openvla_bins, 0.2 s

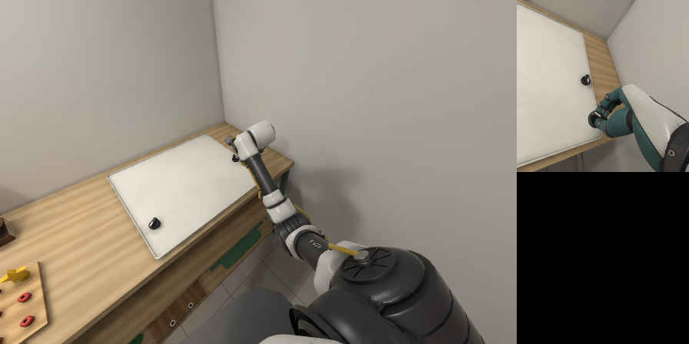R -29 -48 756, -4 72 70, -17 -69 70, 6, tips 15 37 124, 24 59 125, 6 58 126, -10 42 56, -22 42 51. Base. Head -36 41. Camera 611, 4 -71 -70

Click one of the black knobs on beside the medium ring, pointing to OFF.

128 122 125 127 149 148 0 128 128 128 128 128 128 128 128 128 128 128 128 128 128 128 128 128 128 128 128
